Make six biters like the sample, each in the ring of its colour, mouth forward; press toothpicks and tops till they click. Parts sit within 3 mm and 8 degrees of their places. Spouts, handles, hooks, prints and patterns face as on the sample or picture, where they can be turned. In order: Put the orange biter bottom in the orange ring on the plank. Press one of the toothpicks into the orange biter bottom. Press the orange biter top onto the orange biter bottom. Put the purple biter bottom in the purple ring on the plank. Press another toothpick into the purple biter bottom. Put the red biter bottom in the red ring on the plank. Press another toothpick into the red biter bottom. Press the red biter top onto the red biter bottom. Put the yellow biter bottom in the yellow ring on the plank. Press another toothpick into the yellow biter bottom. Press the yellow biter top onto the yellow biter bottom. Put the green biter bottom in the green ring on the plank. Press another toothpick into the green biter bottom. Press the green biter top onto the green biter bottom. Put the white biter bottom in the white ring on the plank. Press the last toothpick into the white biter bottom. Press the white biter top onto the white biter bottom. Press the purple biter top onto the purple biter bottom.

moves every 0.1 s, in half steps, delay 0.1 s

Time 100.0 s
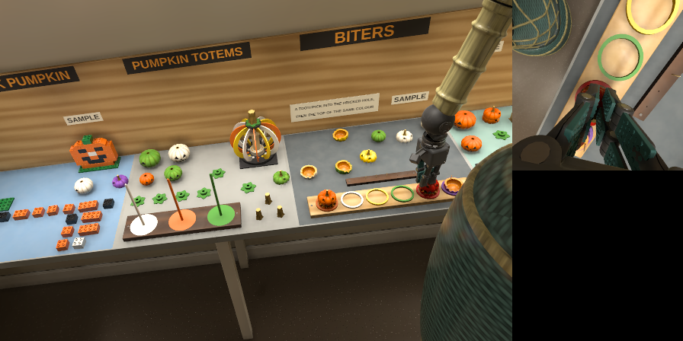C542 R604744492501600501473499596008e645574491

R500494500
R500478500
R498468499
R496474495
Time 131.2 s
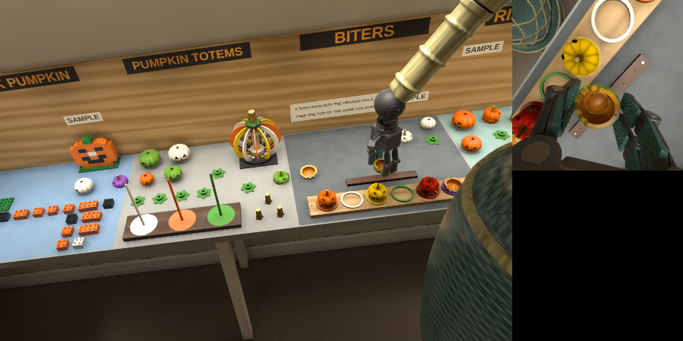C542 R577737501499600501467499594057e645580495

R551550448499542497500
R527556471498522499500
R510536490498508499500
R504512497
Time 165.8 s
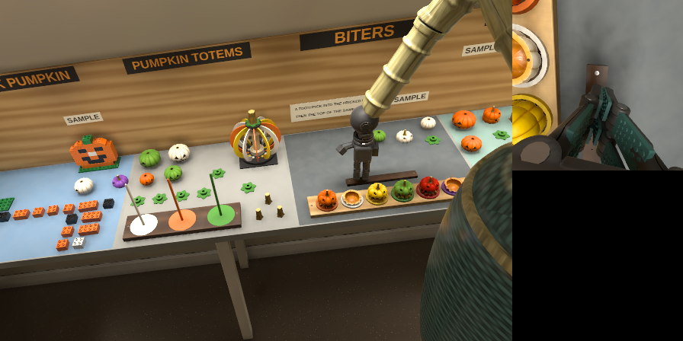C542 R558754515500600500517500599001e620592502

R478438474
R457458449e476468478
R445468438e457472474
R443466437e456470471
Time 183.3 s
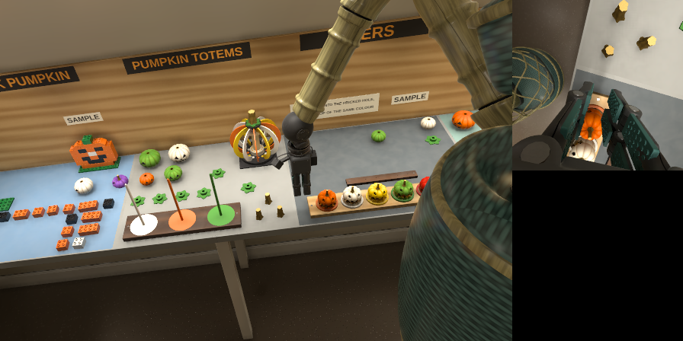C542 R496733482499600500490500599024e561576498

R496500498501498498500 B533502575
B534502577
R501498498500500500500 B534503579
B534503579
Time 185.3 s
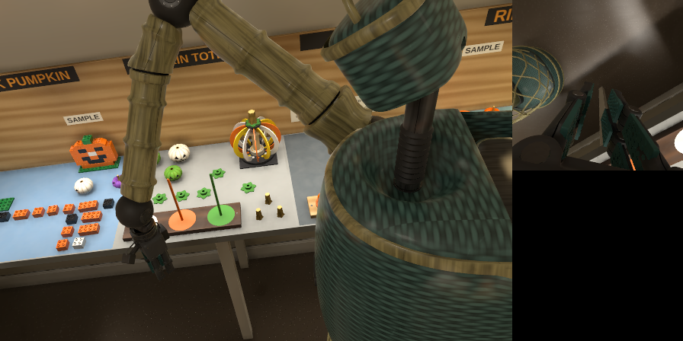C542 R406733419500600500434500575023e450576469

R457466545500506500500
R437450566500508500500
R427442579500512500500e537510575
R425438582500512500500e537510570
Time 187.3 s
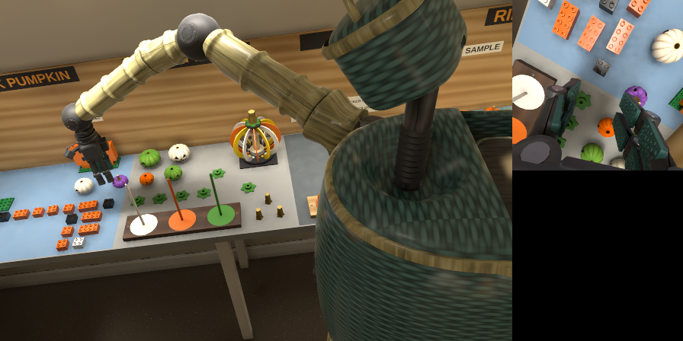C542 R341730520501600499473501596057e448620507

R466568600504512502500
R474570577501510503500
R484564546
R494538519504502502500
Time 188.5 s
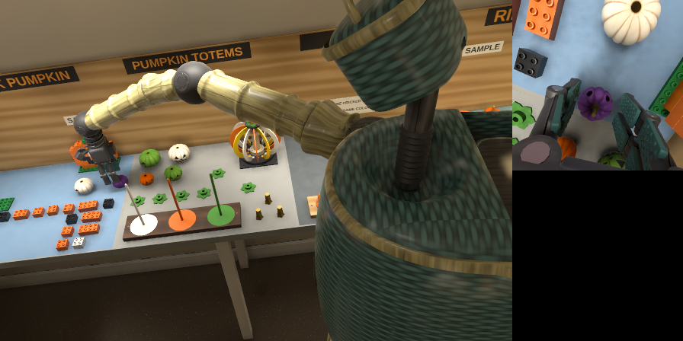C542 R334751538500600500480500598057e440647504

R500506500
R501500498
hold
R501498498500500500460
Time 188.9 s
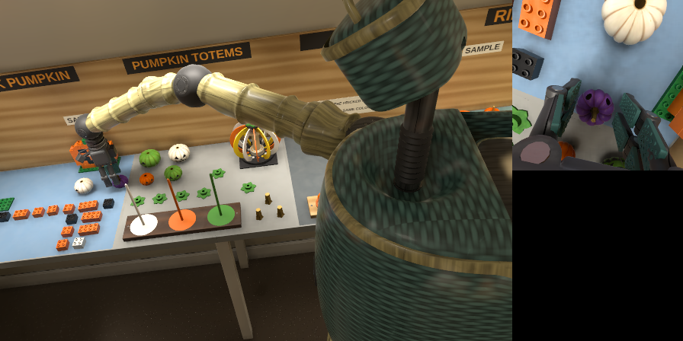C542 R334752538500600500480500598057e439648503

R500498500500500500460
R500498500500500500460
R501498498500500500467
hold
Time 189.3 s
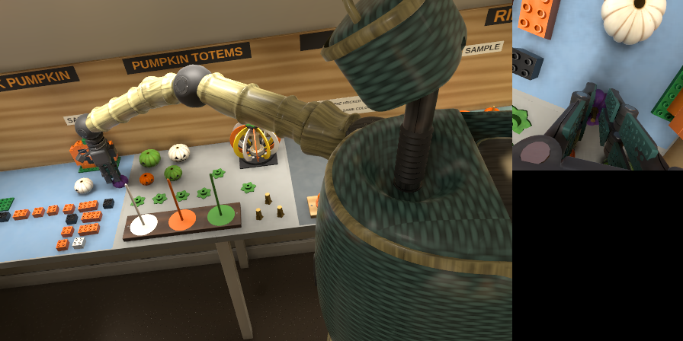C542 R334752538500600500480500598008e439648503

hold
hold
R501498498500500500497
hold
hold
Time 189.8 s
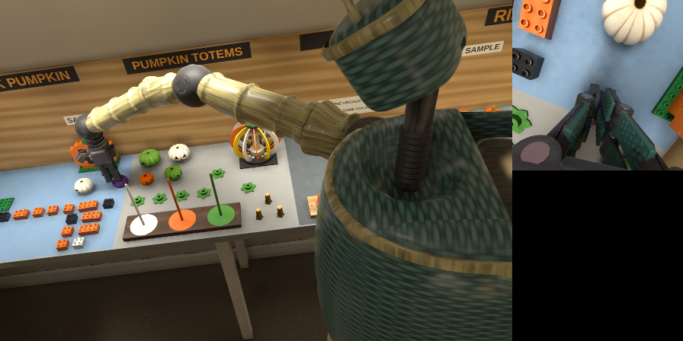C542 R334752538500600500480500598007e439648504

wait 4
R501472498
R504444497
R509420491
R520416484e530426524
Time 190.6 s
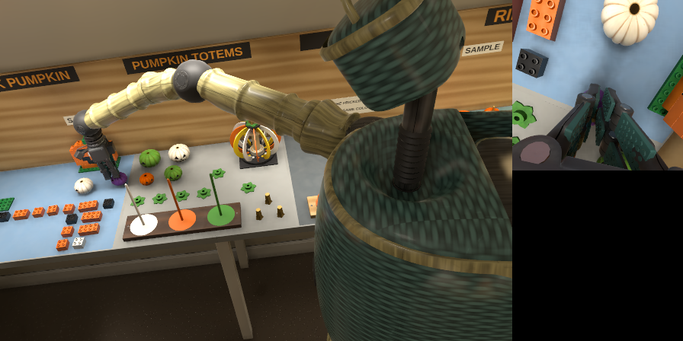C542 R335744538500600500480500598007e442639505

R536418472
R553430458
R565440449
R572450444
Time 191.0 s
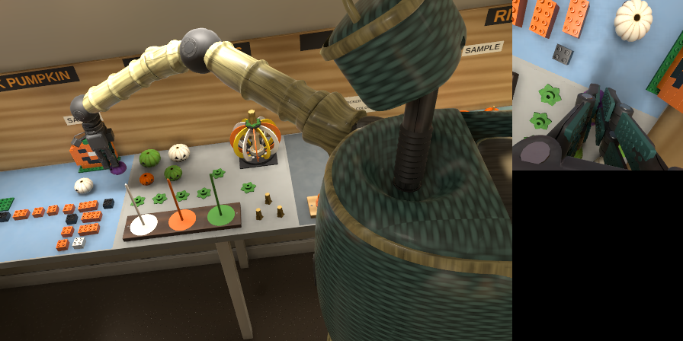C542 R343728531499600501480499598007e453618512

R576456441
R575458443e560428519
R575458443e559436517
R574458440e558436511
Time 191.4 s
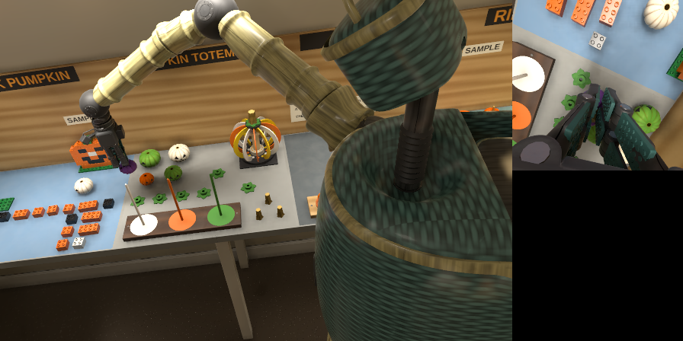C542 R360718519499600501480499598007e467600516

R576458441
R574456440
R576456441
R572458444e556452501
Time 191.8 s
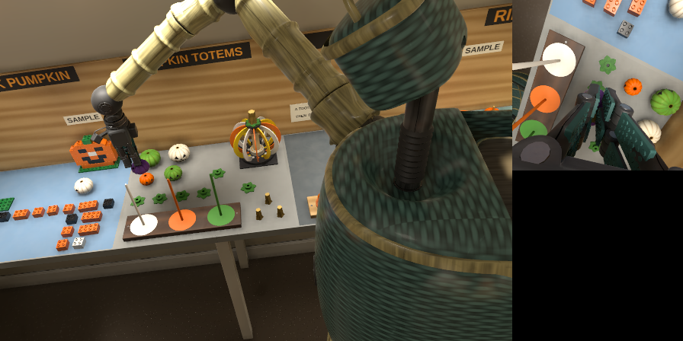C542 R376709507499600501480499598007e479586516

R564464450
R552472460
R529482477
R509494491
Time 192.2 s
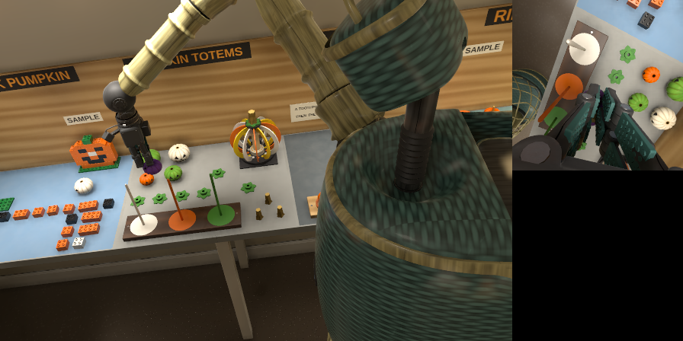C542 R389702497499600501480499598007e488579516

hold
hold
R501500498498500499500
hold
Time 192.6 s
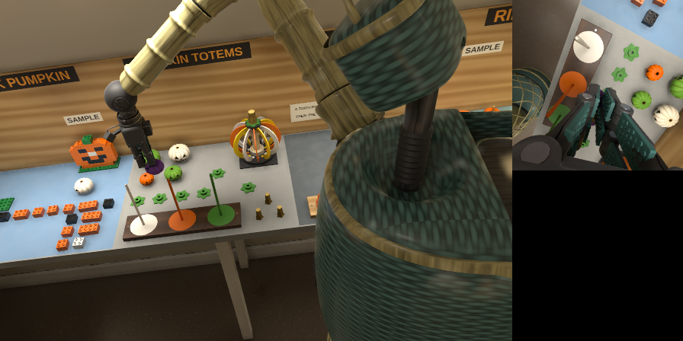C542 R389702497500600500480500598007e488579516

B499500498
R498498499 B497500491
B494500481
B490500471
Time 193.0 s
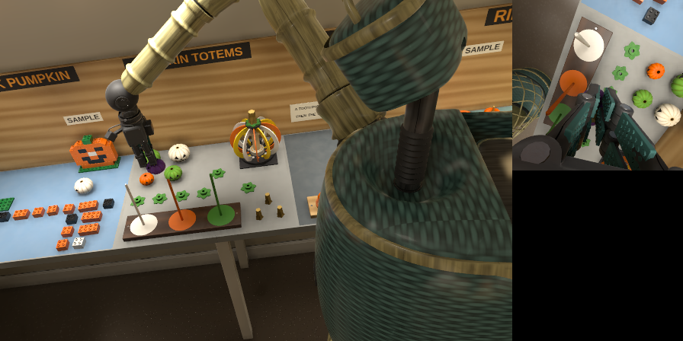C542 R392702500500600500482500598007e493579518

R506498501 B487500461
R506498501 B484501452
B482501444
B479501439
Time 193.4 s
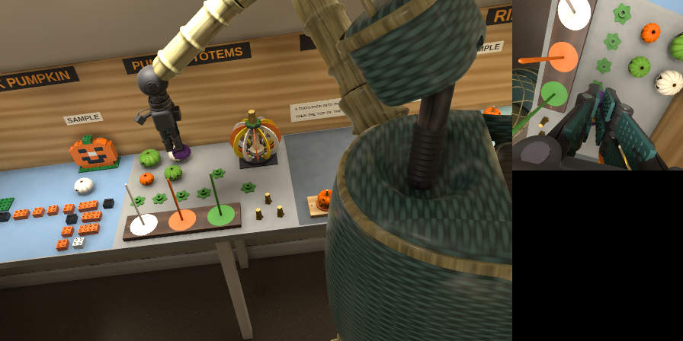C542 R417702519500600500495500600007e522579524

R503496499 B477501433
R503496499 B475502427
B474502423
B474502422
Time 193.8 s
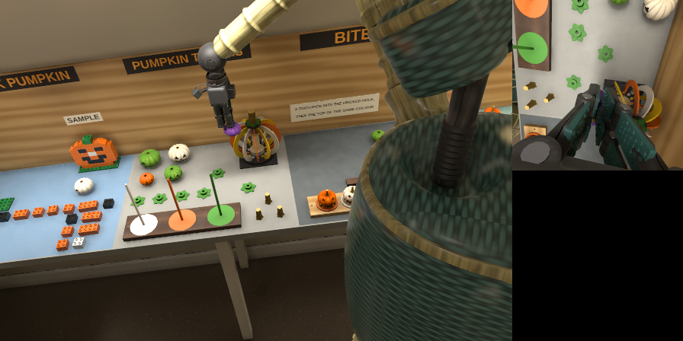C542 R462702544500600500516500599007e568579526

R499498497 B473502421
B473502422
B474502424
B475502426
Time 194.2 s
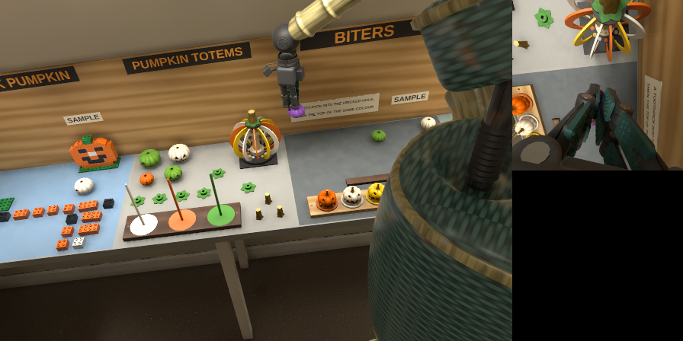C542 R518702559500600500539500592007e616580517

B476502431
B479502437
R496498498501502498500 B481501443
B483501451
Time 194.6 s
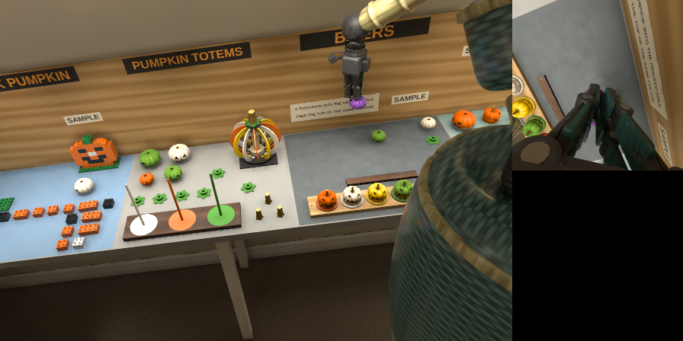C542 R568702561500600500558500582007e654579500

R495500497 B486501458
B489501466
R496500500 B492501477
B496501487
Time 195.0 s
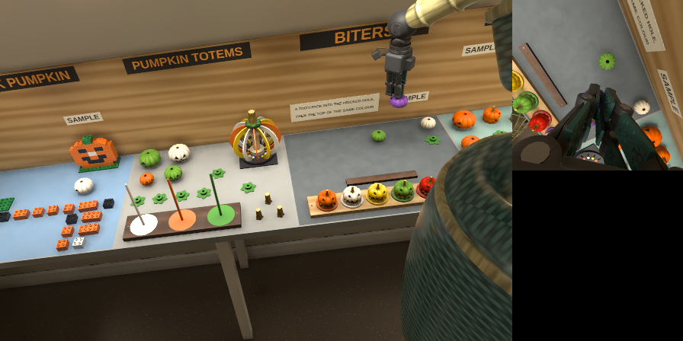C542 R596702557500600500567500574007e671579489

R493500501501498498500
hold
hold
hold
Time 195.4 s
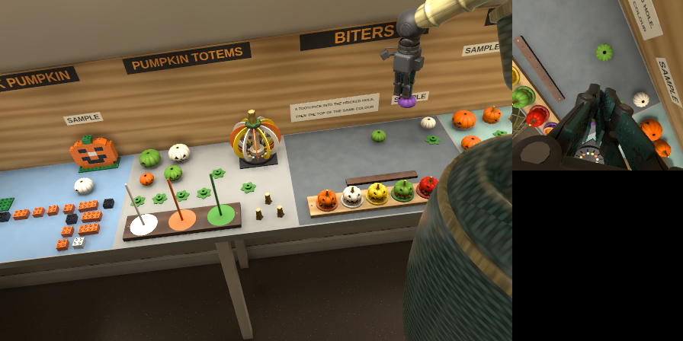C542 R598702557500600501568499574007e671579488

hold
R498498499
hold
hold
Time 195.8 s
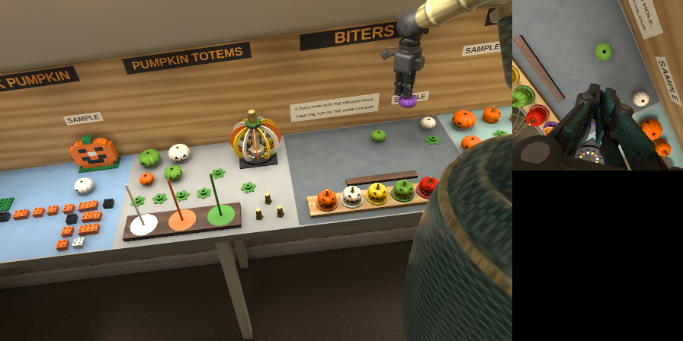C542 R598702557500600501568499574007e671579488

hold
R506508481500480500500 B500500500
R515518460500460500500
R526524441500442500500e559518489
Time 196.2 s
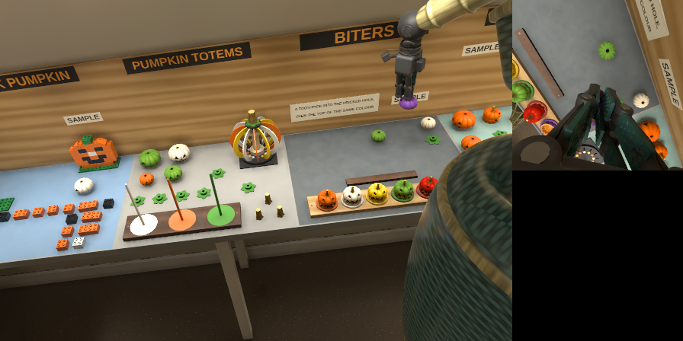C542 R600704553501600501556499583007e675580487

R531530430500430500500e571526487
R532534424499422502500e573530483
R531534423497422501500e569532483
R530532425498424499500e566534484
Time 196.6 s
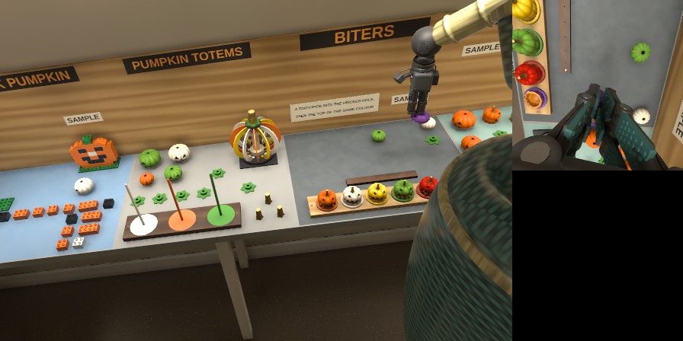C542 R607711537500600501503499600007e690586484

R531534423500422500500e565536481
R532532424500422500500e563536480
R532532424498424499500e558536482
R531534423498424499500e554534480
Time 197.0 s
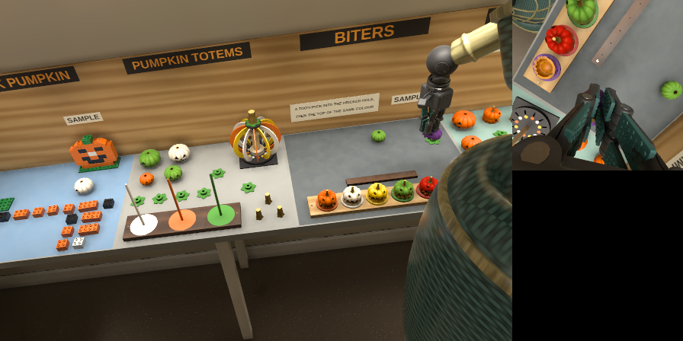C542 R614719521500600501447499585007e704594479

R531534423498422499500e554534477
R530532425499422502500e549532477
R531534426499422502500e545528477
R532536424498422499500e537524479
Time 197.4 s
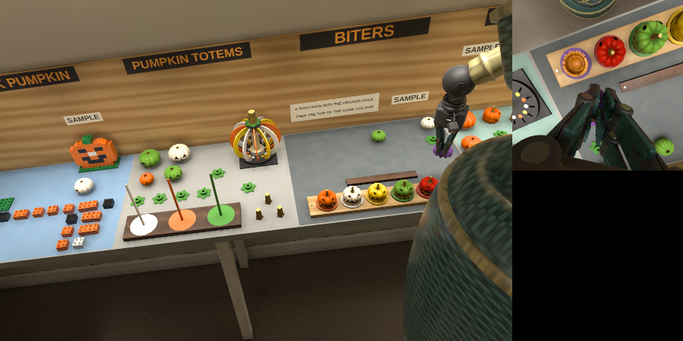C542 R621727504499600501408499540007e716601474

R530536428498426499500e528518481
R523536442500440500500e507498492
R516536459500458500500e472470510
R508522477498478499500e468468512
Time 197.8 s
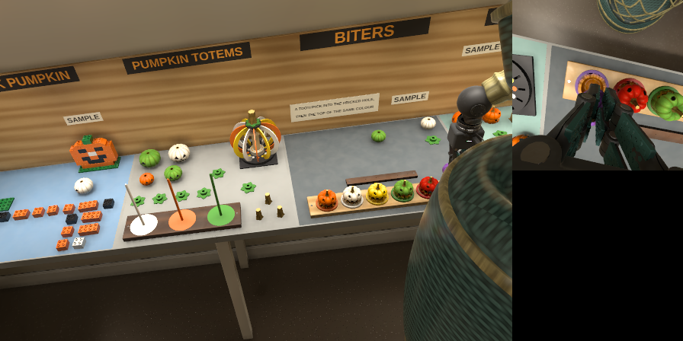C542 R627735492499600500400499495007e717600472

hold
hold
hold
hold
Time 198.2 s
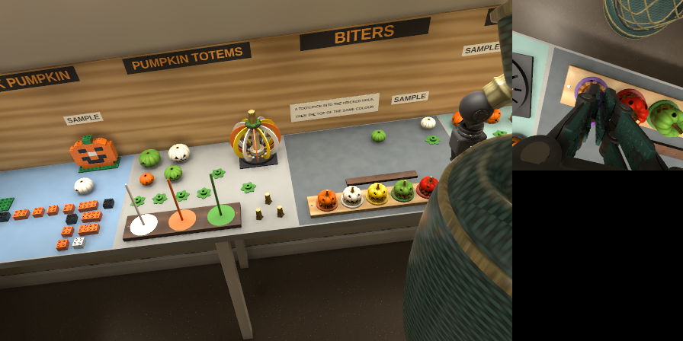C542 R627736491499600500400499492007e715598473

hold
R498500499
R498500499
R497500501
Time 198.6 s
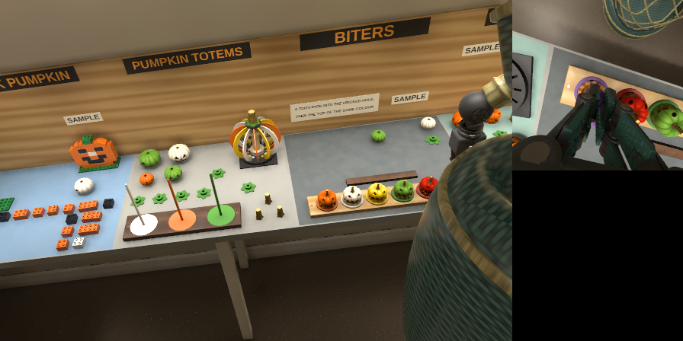C542 R627736491499600500400499493007e715599473

hold
hold
hold
R508504498501502498500e494490499
R514508496501504498500e487480499
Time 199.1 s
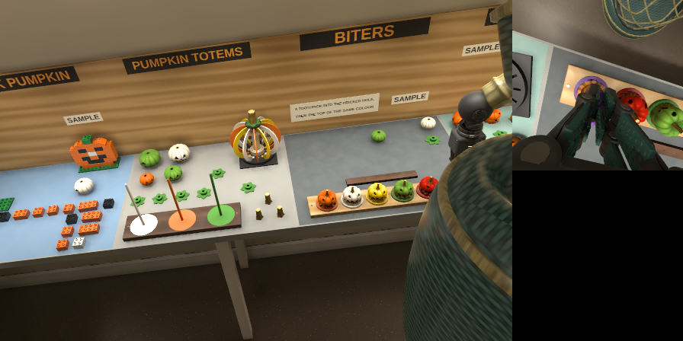C542 R627736491499600500400499493007e714598473

R508508498e479476505
R503506499e477478508
R500510500e486494508
R500514500e495506509
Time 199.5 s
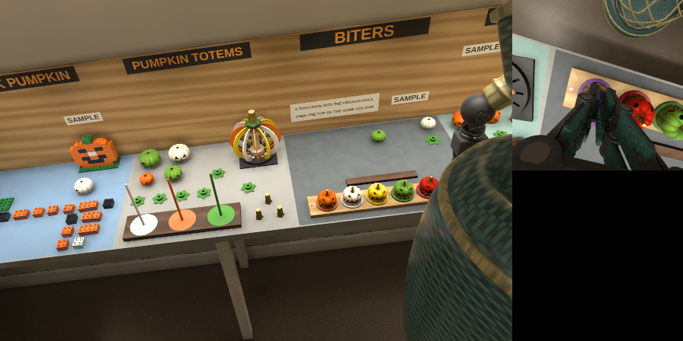C542 R629738490500600500400500494007e710594475

R500516500
R501518498
R498520499
R498522499
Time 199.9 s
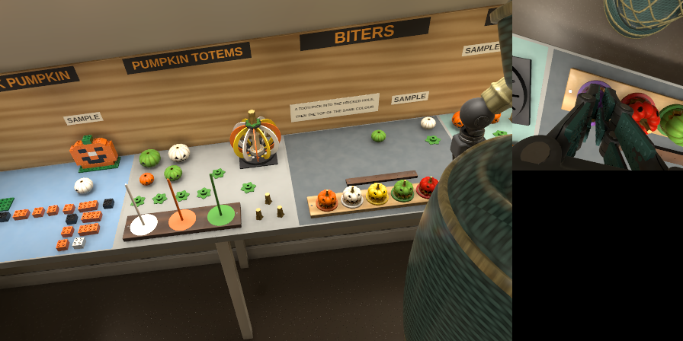C542 R629742491500600500400500494007e709597477

R498524499
R500530500e505530516
R502532501497502501500
R503528499497502501506
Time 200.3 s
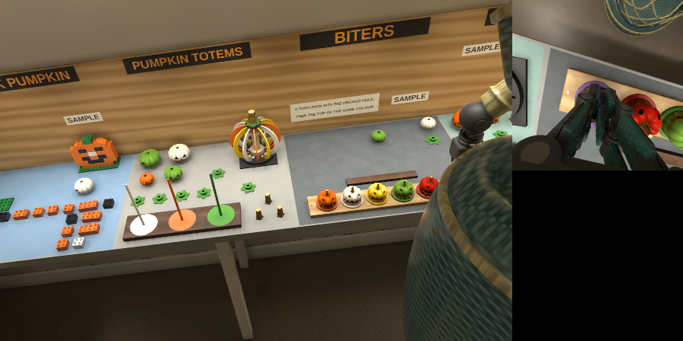C542 R628743490500600502400500494008e710599478

hold
hold
hold
hold
R502510501
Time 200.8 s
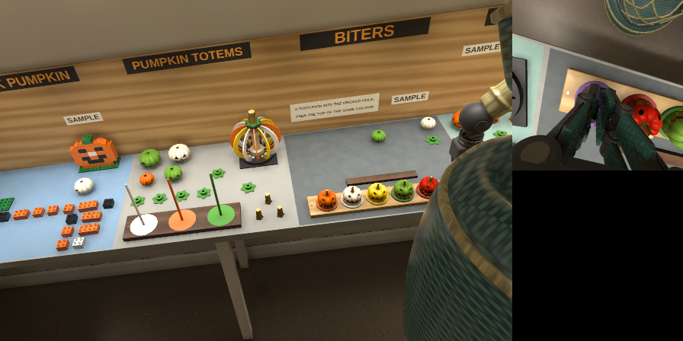C542 R628743490500600502400500495008e710599478

R502494501
R502478501497500501500e503482486
R499468497e506476481
R500474496
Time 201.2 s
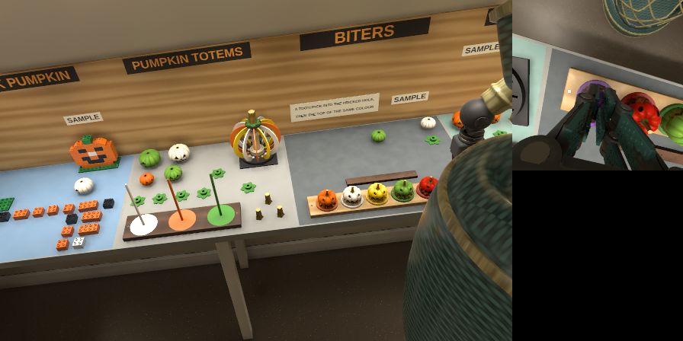C542 R629740490499600500400499495008e710595475

R500488496
R501498498
hold
hold
